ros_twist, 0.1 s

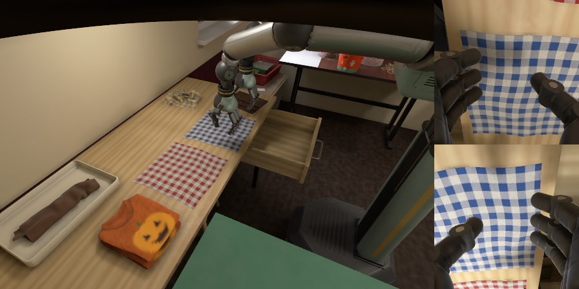R 631 -7 884, -3 5 -100, -100 -2 3, 50, tips 0 -34 145, 23 33 147, 0 33 147, -23 33 147. L 640 187 877, 1 0 -100, 100 0 1, 51, tips 0 35 145, 23 -34 147, 0 -34 147, -23 -34 147. Base. Camera 325 924 1446, 33 -70 -64, -90 -43 1

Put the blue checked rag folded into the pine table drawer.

right_twist: {linear: {x: 0.026, y: -0.027, z: 0.017}, angular: {x: -0.14, y: -0.14, z: -0.03}}
right_gripper: {position: 0.050}
right_thumb: {thumb_x: 0.000, thumb_y: 0.000, thumb_z: 0.000}
right_index: {index_x: 0.000, index_y: 0.000, index_z: 0.000}
right_middle: {middle_x: 0.000, middle_y: 0.000, middle_z: 0.000}
right_ring: {ring_x: 0.000, ring_y: 0.000, ring_z: 0.000}
left_twist: {linear: {x: 0.000, y: 0.000, z: 0.000}, angular: {x: 0.00, y: 0.00, z: 0.00}}
left_gripper: {position: 0.050}
left_thumb: {thumb_x: 0.000, thumb_y: 0.000, thumb_z: 0.000}
left_index: {index_x: 0.000, index_y: 0.000, index_z: 0.000}
left_middle: {middle_x: 0.000, middle_y: 0.000, middle_z: 0.000}
left_ring: {ring_x: 0.000, ring_y: 0.000, ring_z: 0.000}
cmd_vel: {linear: {x: 0.000, y: 0.000}, angular: {z: 0.00}}
